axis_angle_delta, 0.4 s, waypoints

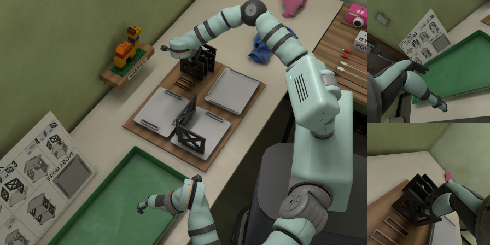R 531 -443 121, -2 -8 -100, -35 -93 8, 2, tips 13 31 104, 18 45 105, 3 46 105. L 483 285 245, 0 0 -100, -100 0 0, 81, tips 13 10 103, 18 -89 104, 3 -90 105. Base. Camera 308 810 1478, 11 -57 -82, -98 -21 1

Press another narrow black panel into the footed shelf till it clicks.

right position: -0.1 0.2 2.4; gripper: 0.0; thumb: 0.2 1.3 -0.5; index: -0.1 -1.0 -0.4; middle: 0.0 -0.4 -0.2
left position: 0.0 0.0 0.0
base: 0.0 0.0 0.0
